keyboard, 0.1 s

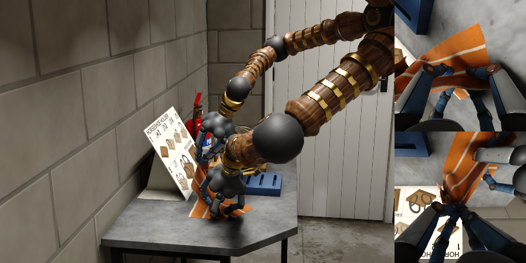R 4 514 1563, -46 88 10, -76 -33 -56, 4, tips 0 -14 179, 7 -2 183, -1 10 181, -14 0 180. L 55 652 1465, -21 87 46, 89 36 -27, 46, tips 0 32 179, 33 0 179, 0 -33 179, -33 0 179. Base. Camera 682, -1 26 97, 100 3 0

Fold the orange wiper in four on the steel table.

R> x4 L> s1 x9 index -1 0 0 middle 0 1 0 ring 1 0 0
